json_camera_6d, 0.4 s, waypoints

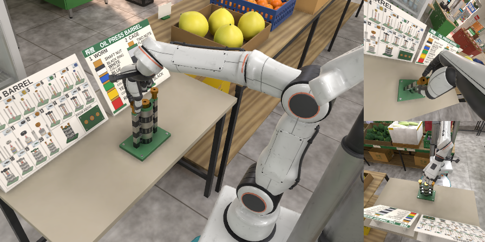R -164 -61 1135, -4 75 67, -43 -61 66, 19, tips 21 38 177, 22 95 178, 9 62 105, -14 57 94, -30 55 85. Base. Camera 959, 6 -74 -67
{"arm": {"position": [-0.164, -0.061, 1.135], "rotation": [-0.901, 0.264, -0.345, -0.433, -0.613, 0.661], "gripper": 0.019, "thumb": [0.021, 0.038, 0.177], "index": [0.022, 0.095, 0.178], "middle": [0.009, 0.062, 0.105], "ring": [-0.014, 0.057, 0.094], "little": [-0.030, 0.055, 0.085]}, "base": [0.000, 0.000, 0.000]}

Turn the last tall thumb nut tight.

{"arm": {"position": [-0.164, -0.061, 1.134], "rotation": [-0.634, 0.490, -0.598, -0.771, -0.458, 0.442], "gripper": 0.018, "thumb": [0.021, 0.038, 0.177], "index": [0.022, 0.095, 0.178], "middle": [0.009, 0.062, 0.106], "ring": [-0.014, 0.057, 0.093], "little": [-0.030, 0.055, 0.085]}, "base": [0.000, 0.000, 0.000]}
